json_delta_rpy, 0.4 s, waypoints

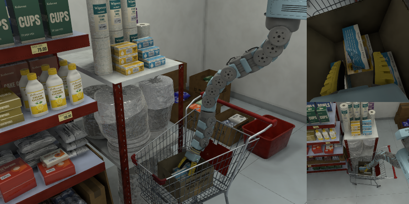R 464 302 674, 15 54 -83, 97 -26 0, 75. Base. Camera -360 1509 1840, 60 -68 -42, -76 -65 -3

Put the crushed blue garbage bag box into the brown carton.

{"arm": {"position": {"x": -0.1, "y": 1.6, "z": 46.9}, "rotation": {"roll": 2.3, "pitch": -0.3, "yaw": 0.0}, "grip": 0.80}, "base": {"forward": 0.0, "left": -0.1, "turn_left": 0.0}}
